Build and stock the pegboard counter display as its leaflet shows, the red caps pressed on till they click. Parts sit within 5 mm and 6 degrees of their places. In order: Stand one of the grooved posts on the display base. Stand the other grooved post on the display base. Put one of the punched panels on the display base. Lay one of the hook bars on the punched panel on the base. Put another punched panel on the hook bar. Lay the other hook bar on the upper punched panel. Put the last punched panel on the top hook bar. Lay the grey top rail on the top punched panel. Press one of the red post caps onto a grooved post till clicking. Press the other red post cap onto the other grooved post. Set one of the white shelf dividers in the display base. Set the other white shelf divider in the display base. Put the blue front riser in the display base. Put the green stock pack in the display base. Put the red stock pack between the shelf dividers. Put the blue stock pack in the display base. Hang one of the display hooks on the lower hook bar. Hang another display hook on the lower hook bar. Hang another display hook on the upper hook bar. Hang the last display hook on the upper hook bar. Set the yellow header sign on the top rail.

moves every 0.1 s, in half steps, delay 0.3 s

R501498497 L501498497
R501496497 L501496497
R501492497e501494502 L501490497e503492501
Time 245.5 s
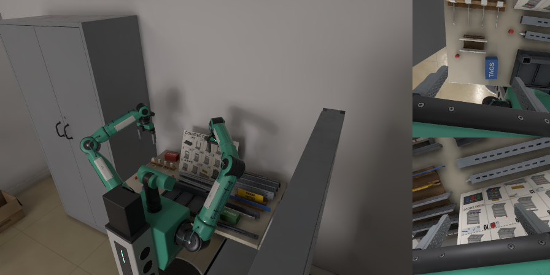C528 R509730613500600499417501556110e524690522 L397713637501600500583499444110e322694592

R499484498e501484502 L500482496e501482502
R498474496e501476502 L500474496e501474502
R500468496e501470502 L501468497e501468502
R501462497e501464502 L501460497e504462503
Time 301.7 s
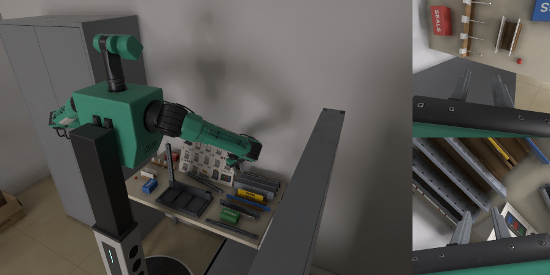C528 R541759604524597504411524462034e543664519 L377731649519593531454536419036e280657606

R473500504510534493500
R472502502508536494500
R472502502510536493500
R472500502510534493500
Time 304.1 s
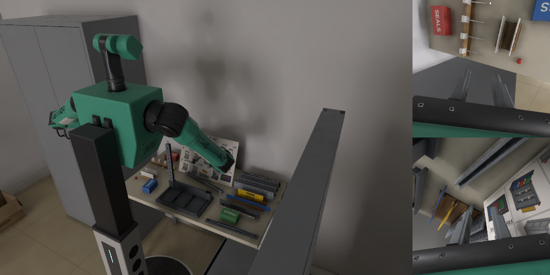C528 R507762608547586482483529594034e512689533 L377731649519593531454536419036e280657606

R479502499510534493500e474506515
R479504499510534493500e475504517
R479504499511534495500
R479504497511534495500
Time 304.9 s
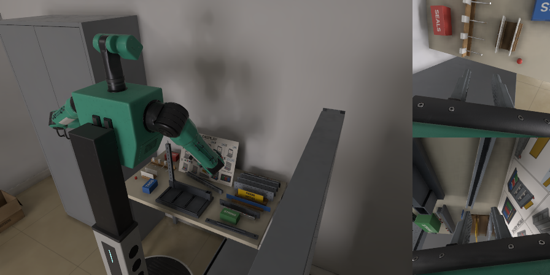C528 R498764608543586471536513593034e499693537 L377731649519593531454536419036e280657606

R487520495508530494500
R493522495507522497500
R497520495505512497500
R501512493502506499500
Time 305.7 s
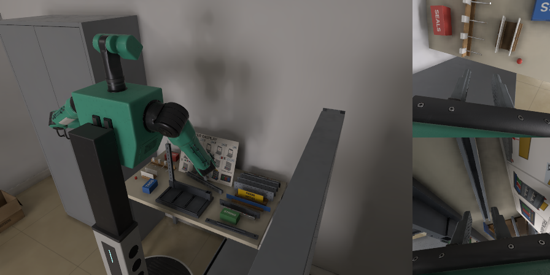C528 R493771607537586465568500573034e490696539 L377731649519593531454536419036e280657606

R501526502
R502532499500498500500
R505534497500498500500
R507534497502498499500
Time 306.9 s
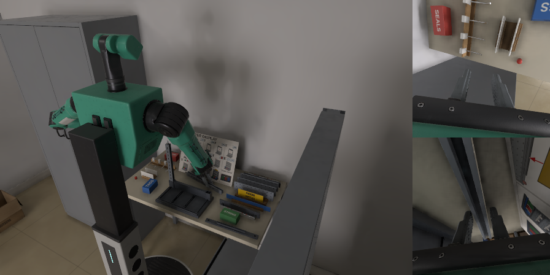C528 R494784607538586467567499574030e486695542 L377731649519593531454536419036e280657606

hold
hold
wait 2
R501492497
R501480497
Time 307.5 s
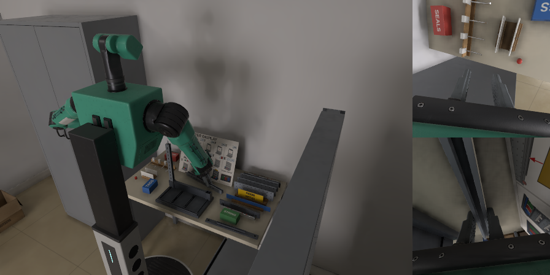C528 R494784607538586467567499574020e486695542 L377731649519593531454536419036e280657606

R500470500
R499466498
R499472498
R501486497
hold
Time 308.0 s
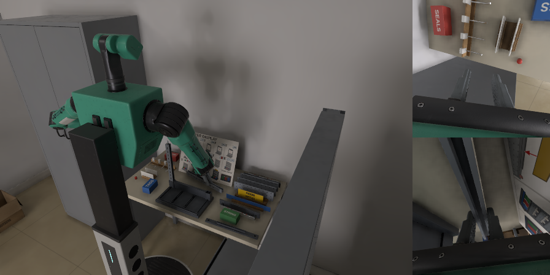C528 R494781607538586467567499574020e488695541 L377731649519593531454536419036e280657606

hold
hold
R499480498502502504500
R498460496503502507500
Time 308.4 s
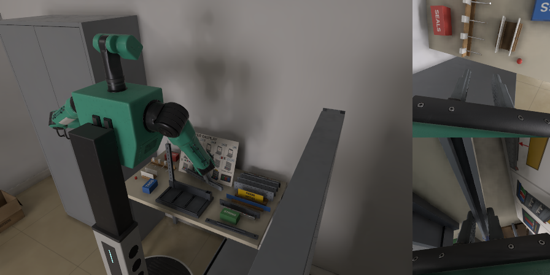C528 R494778607538586466567499574020e489696540 L377731649519593531454536419036e280657606

R496436495507504514500
R493418495510508522500e540502468
R492410497512512530500e538500468
R489414496513512532500e528502471
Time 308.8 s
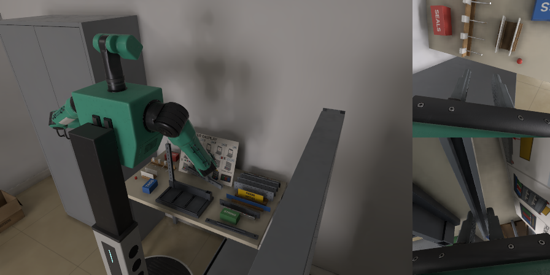C528 R494772607534588468568501574020e491696538 L377731649519593531454536419036e280657606

R488420494513512532500e519506471
R488424494513514532500e514506473
R488428494514514533500
R489430492516512532500
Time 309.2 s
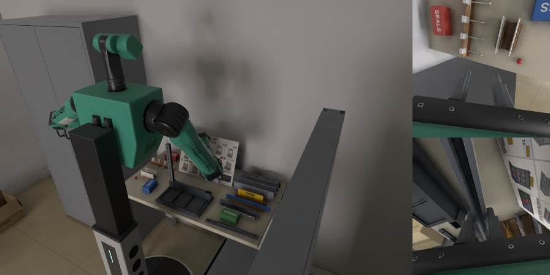C528 R492754606512596475572509569020e499697529 L377731649519593531454536419036e280657606

R489434490516512532500
R489436490515512531500
R489438490517512530500
R489442486517512532500e493510472
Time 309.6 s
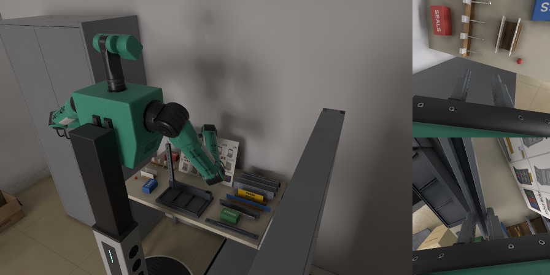C528 R489738605486598486575520563020e501699522 L377731649519593531454536419036e280657606

R489446481517512532500e501508464
R490446480518512529500e513504458
R489452477520510528500e506508453
R488456470523510529500e488514448
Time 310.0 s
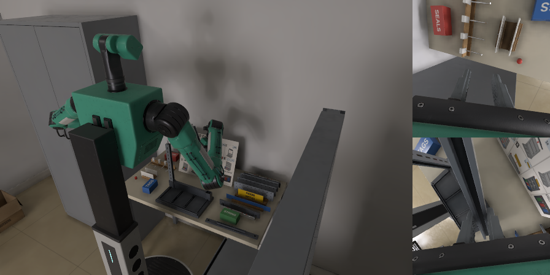C528 R486725603463593500575530559020e499702516 L377731649519593531454536419036e280657606

R488462461525508528500
R489470454526506525500
R492482442528500522500
R498492430531494518500
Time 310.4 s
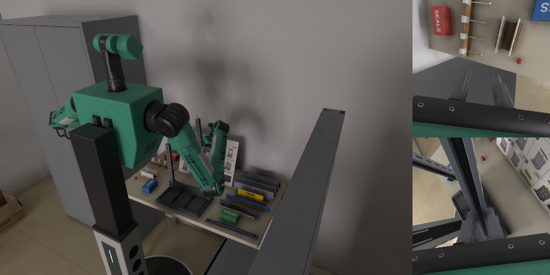C528 R484716599447583516573536558020e499704505 L377731649519593531454536419036e280657606

R503508423529486510500
R509524422527478505500
R513548430522474500500
R513570440516476497500
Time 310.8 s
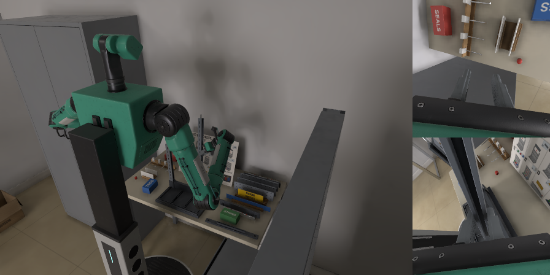C528 R483712585433566533566534567020e492707486 L377731649519593531454536419036e280657606

R509582458510482497500
R506584475504488498500
R503568488502494499500
R502542495
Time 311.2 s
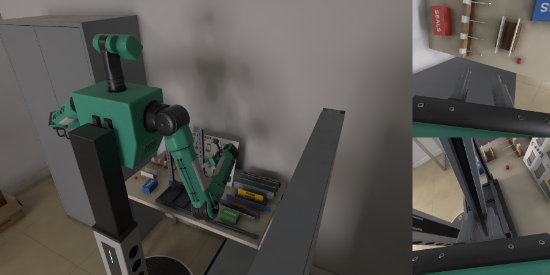C528 R485725571427561530553522582020e491705470 L377731649519593531454536419036e280657606

R501518497
R499504498
R499498498
hold
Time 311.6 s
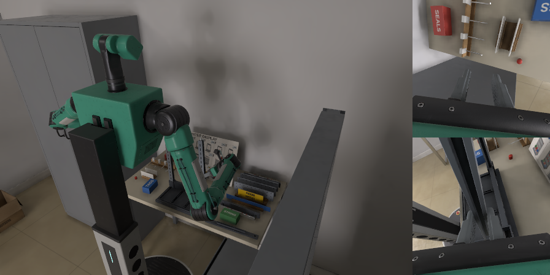C528 R486738569426561528550521584020e490705468 L377731649519593531454536419036e280657606

R502498499
R506498508
R514500520500500500500
R520502528
R521506530499502498500
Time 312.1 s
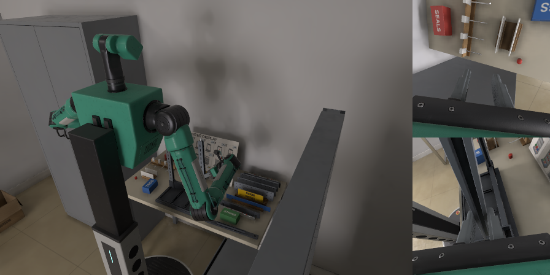C528 R486738569426561528550521584020e490705468 L377731649519593531454536419036e280657606

R520508528
R515510522
R508514512
R504514505
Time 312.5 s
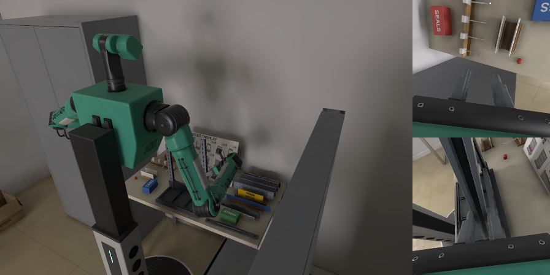C528 R489739574426562528550521584020e493705474 L377731649519593531454536419036e280657606

R503512501
R501508502
R499502503
R497498504
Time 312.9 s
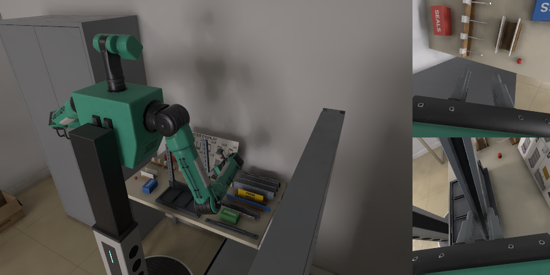C528 R492743579427562528551521584020e494706478 L377731649519593531454536419036e280657606

R498498505
hold
R501498497510500502500
R501500488519502502500e479504484
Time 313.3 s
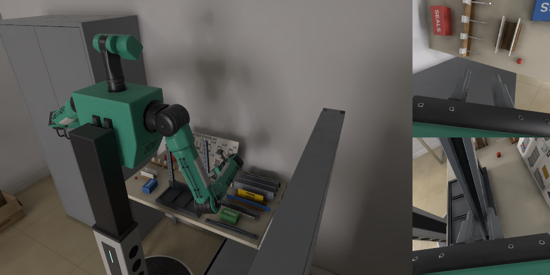C528 R491744580427562528551521584020e494706479 L377731649519593531454536419036e280657606

R502500486523502502500
R501500484523500502500
R502500486521500503500
R502504486519502502500
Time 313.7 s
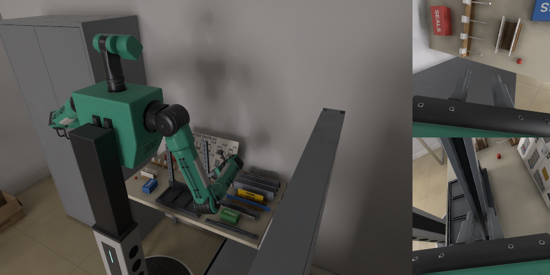C528 R491744579427561531550518584020e492706478 L377731649519593531454536419036e280657606

R502504486519502502500
R502506486518502500500
R504508489
R503510492504502500500
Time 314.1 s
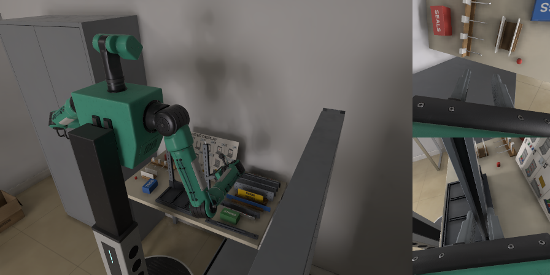C528 R492745575425554539550507586020e489706473 L377731649519593531454536419036e280657606

R504508494
hold
hold
hold
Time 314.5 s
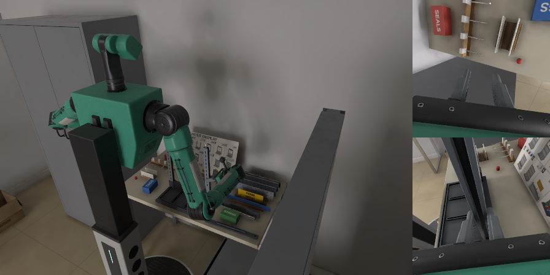C528 R492747573425550543550501587020e487706471 L377731649519593531454536419036e280657606

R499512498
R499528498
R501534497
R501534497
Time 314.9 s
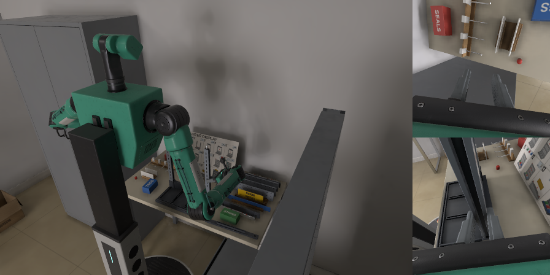C528 R492747573425550543550501586020e487706470 L377731649519593531454536419036e280657606

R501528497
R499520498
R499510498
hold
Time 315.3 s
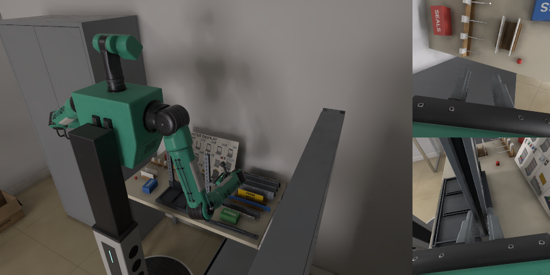C528 R492754573425550543550501586020e486707472 L377731649519593531454536419036e280657606

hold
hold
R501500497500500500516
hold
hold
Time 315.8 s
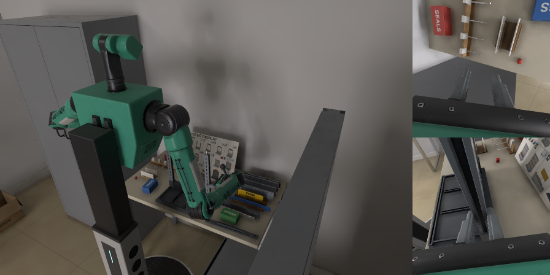C528 R492757573425550543550501586020e486707472 L377731649519593531454536419036e280657606

R499498498
hold
hold
R506494495
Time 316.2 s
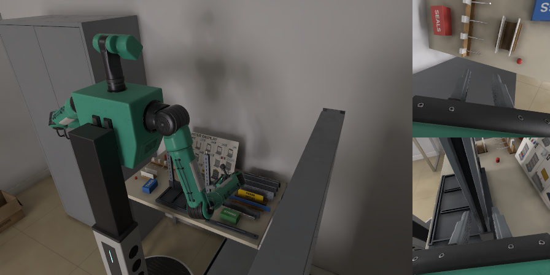C528 R492757572425550543550501586036e486707472 L377731649519593531454536419036e280657606

R519486489
R527480483
R530478479
R522482481501500502500
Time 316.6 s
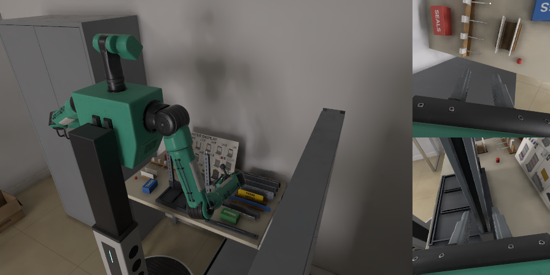C528 R493757572425550543550501586036e486707472 L377731649519593531454536419036e280657606

R506488484503502507500
R499496494505504511500
R507502510503504510500
R523504533502502508490
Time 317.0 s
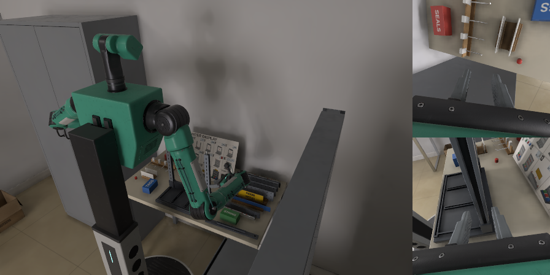C528 R498753569425550543550501586036e489705470 L377731649519593531454536419036e280657606

R541508553
R546506564501498497500
R540498565498498492500
R526494554497498488500
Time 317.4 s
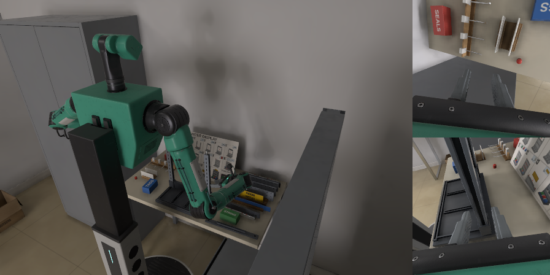C528 R500753571423543546552503585032e490706474 L377731649519593531454536419036e280657606

R513492540497498488500
R505494524498498492500
R500496509498500496500
R500498500499500498500
